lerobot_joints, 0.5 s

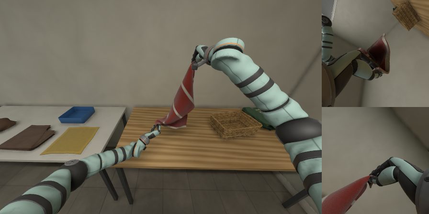R joints 79 47 -31 93 50 -78 66, 636 -158 652, 74 8 -67, 66 8 74, 0, tips 14 32 105, 19 43 106, 3 36 104. L joints 56 25 -77 56 -98 -53 116, 643 23 270, 98 -14 17, 19 92 -35, 0, tips 12 -31 105, 18 -39 105, 4 -40 106. Torso joints 379. Base. Head 0 30. Camera 96 -1 734, 86 0 -52, 0 -100 0
{"right_j1.pos": 79.0, "right_j2.pos": 47.3, "right_j3.pos": -31.3, "right_j4.pos": 93.1, "right_j5.pos": 50.1, "right_j6.pos": -77.7, "right_j7.pos": 66.2, "right_grip.pos": 0, "right_thumb_x.pos": 13.7, "right_thumb_y.pos": 32.2, "right_thumb_z.pos": 105.1, "right_index_x.pos": 18.6, "right_index_y.pos": 43.1, "right_index_z.pos": 105.8, "right_middle_x.pos": 3.3, "right_middle_y.pos": 36.1, "right_middle_z.pos": 103.8, "left_j1.pos": 56.2, "left_j2.pos": 25.1, "left_j3.pos": -76.6, "left_j4.pos": 56.1, "left_j5.pos": -97.7, "left_j6.pos": -53.2, "left_j7.pos": 116.2, "left_grip.pos": 0, "left_thumb_x.pos": 11.6, "left_thumb_y.pos": -31.3, "left_thumb_z.pos": 104.7, "left_index_x.pos": 18.3, "left_index_y.pos": -39.5, "left_index_z.pos": 104.6, "left_middle_x.pos": 3.6, "left_middle_y.pos": -40.3, "left_middle_z.pos": 105.5, "t1.pos": 378.7, "forward.pos": 0.0, "left.pos": 0.0, "turn_left.pos": 0.0, "pan.pos": -0.1, "tilt.pos": 29.9}

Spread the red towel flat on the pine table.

{"right_j1.pos": 73.9, "right_j2.pos": 49.7, "right_j3.pos": -30.6, "right_j4.pos": 95.6, "right_j5.pos": 49.9, "right_j6.pos": -75.1, "right_j7.pos": 65.6, "right_grip.pos": 0, "right_thumb_x.pos": 18.0, "right_thumb_y.pos": 69.3, "right_thumb_z.pos": 82.6, "right_index_x.pos": 13.4, "right_index_y.pos": 15.9, "right_index_z.pos": 89.7, "right_middle_x.pos": 5.1, "right_middle_y.pos": 27.6, "right_middle_z.pos": 98.1, "left_j1.pos": 58.5, "left_j2.pos": 34.4, "left_j3.pos": -77.4, "left_j4.pos": 63.9, "left_j5.pos": -98.2, "left_j6.pos": -53.1, "left_j7.pos": 138.2, "left_grip.pos": 0, "left_thumb_x.pos": 17.6, "left_thumb_y.pos": -67.9, "left_thumb_z.pos": 83.4, "left_index_x.pos": 13.7, "left_index_y.pos": -15.7, "left_index_z.pos": 90.0, "left_middle_x.pos": 4.2, "left_middle_y.pos": -27.0, "left_middle_z.pos": 97.2, "t1.pos": 378.9, "forward.pos": -0.1, "left.pos": 0.2, "turn_left.pos": 0.0, "pan.pos": -0.1, "tilt.pos": 30.1}
